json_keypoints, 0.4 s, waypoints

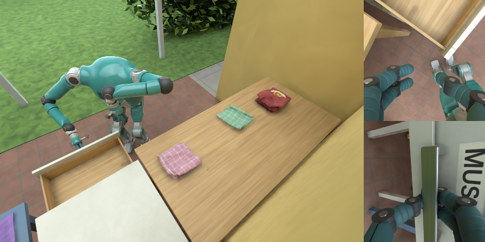R 506 -145 658, 66 60 -44, 33 30 90, 0, tips 0 -2 142, 12 3 143, -12 3 142. L 398 145 929, 1 0 -100, -33 -94 0, 32, tips 0 25 145, 12 -24 146, -12 -24 146. Base. Camera 1075 551 1763, -65 -2 -76, -5 100 2
{"right": {"points": [426.6, -217.2, 711.3, 503.1, -148.2, 648.9, 509.7, -142.2, 666.9], "thumb": [0.0, -1.8, 142.1], "index": [11.5, 3.4, 142.8], "middle": [-11.5, 2.6, 142.4]}, "left": {"points": [397.1, 144.8, 1049.4, 389.0, 120.4, 929.3, 406.5, 169.7, 929.5], "thumb": [0.0, 25.5, 145.1], "index": [11.5, -23.8, 146.1], "middle": [-11.5, -24.2, 146.4]}, "base": [0.0, 0.0, 0.000]}

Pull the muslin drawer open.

{"right": {"points": [418.1, -226.9, 714.5, 494.0, -156.6, 653.0, 500.4, -150.6, 671.0], "thumb": [0.0, 21.3, 126.3], "index": [11.5, -11.4, 135.4], "middle": [-11.5, -11.3, 135.2]}, "left": {"points": [396.8, 143.8, 1050.1, 388.9, 119.3, 930.0, 406.4, 168.6, 930.2], "thumb": [0.0, 25.3, 145.0], "index": [11.5, -23.9, 146.1], "middle": [-11.5, -24.0, 146.5]}, "base": [0.4, 0.4, 0.000]}
